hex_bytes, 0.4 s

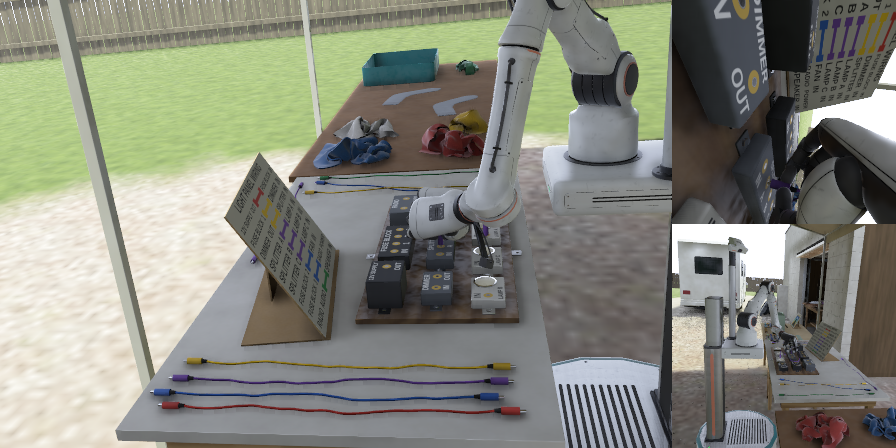R 169 627 1488, 22 55 81, -96 0 27, 0, tips 24 54 153, 26 80 155, 9 62 91, -14 58 81, -31 58 73. Base. Camera 687, -4 36 93, 99 11 0

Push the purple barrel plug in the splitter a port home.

83C7F083E8047E67FFFFF8008008008008008008008147F08018117F97FE8067F4800800800
